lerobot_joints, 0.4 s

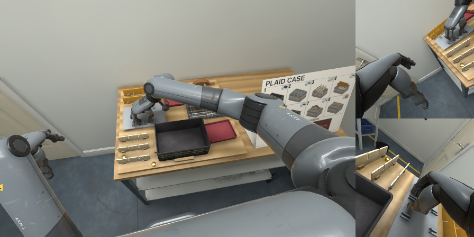R joints 53 25 -63 72 86 -53 -44, 572 39 50, -5 1 -100, 6 100 1, 26, tips 17 25 124, 25 68 125, 6 68 124, -13 41 67. L joints -11 -8 8 144 2 -97 -14, 399 309 199, 0 0 -100, -100 0 0, 96, tips 17 13 122, 29 -106 123, 6 -107 125, -13 -40 67. Torso joints 738. Base. Head -13 55. Camera 120 -16 682, 56 -13 -82, -22 -98 0
{"right_j1.pos": 53.0, "right_j2.pos": 24.9, "right_j3.pos": -62.8, "right_j4.pos": 71.5, "right_j5.pos": 86.4, "right_j6.pos": -53.4, "right_j7.pos": -44.0, "right_grip.pos": 28, "right_thumb_x.pos": 17.2, "right_thumb_y.pos": 25.0, "right_thumb_z.pos": 123.9, "right_index_x.pos": 25.4, "right_index_y.pos": 67.9, "right_index_z.pos": 124.9, "right_middle_x.pos": 5.6, "right_middle_y.pos": 67.9, "right_middle_z.pos": 124.5, "right_ring_x.pos": -13.1, "right_ring_y.pos": 40.5, "right_ring_z.pos": 66.6, "left_j1.pos": -10.6, "left_j2.pos": -8.5, "left_j3.pos": 7.8, "left_j4.pos": 143.8, "left_j5.pos": 2.1, "left_j6.pos": -96.7, "left_j7.pos": -13.6, "left_grip.pos": 100, "left_thumb_x.pos": 16.8, "left_thumb_y.pos": 13.0, "left_thumb_z.pos": 121.8, "left_index_x.pos": 29.1, "left_index_y.pos": -106.0, "left_index_z.pos": 123.5, "left_middle_x.pos": 5.6, "left_middle_y.pos": -106.9, "left_middle_z.pos": 124.6, "left_ring_x.pos": -13.1, "left_ring_y.pos": -40.2, "left_ring_z.pos": 66.6, "t1.pos": 738.3, "forward.pos": 0.0, "left.pos": 0.0, "turn_left.pos": 0.0, "pan.pos": -12.7, "tilt.pos": 55.0}

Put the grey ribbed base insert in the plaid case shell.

{"right_j1.pos": 52.9, "right_j2.pos": 24.9, "right_j3.pos": -62.8, "right_j4.pos": 71.5, "right_j5.pos": 86.4, "right_j6.pos": -53.4, "right_j7.pos": -44.0, "right_grip.pos": 15, "right_thumb_x.pos": 17.2, "right_thumb_y.pos": 31.0, "right_thumb_z.pos": 123.9, "right_index_x.pos": 24.4, "right_index_y.pos": 61.9, "right_index_z.pos": 124.9, "right_middle_x.pos": 5.6, "right_middle_y.pos": 62.9, "right_middle_z.pos": 124.5, "right_ring_x.pos": -13.1, "right_ring_y.pos": 40.6, "right_ring_z.pos": 66.6, "left_j1.pos": -10.6, "left_j2.pos": -8.5, "left_j3.pos": 7.9, "left_j4.pos": 143.8, "left_j5.pos": 2.1, "left_j6.pos": -96.7, "left_j7.pos": -13.6, "left_grip.pos": 100, "left_thumb_x.pos": 16.8, "left_thumb_y.pos": 12.6, "left_thumb_z.pos": 122.0, "left_index_x.pos": 29.1, "left_index_y.pos": -105.9, "left_index_z.pos": 123.5, "left_middle_x.pos": 5.6, "left_middle_y.pos": -106.9, "left_middle_z.pos": 124.6, "left_ring_x.pos": -12.9, "left_ring_y.pos": -39.7, "left_ring_z.pos": 66.8, "t1.pos": 738.3, "forward.pos": 0.0, "left.pos": 0.0, "turn_left.pos": 0.0, "pan.pos": -12.7, "tilt.pos": 55.0}
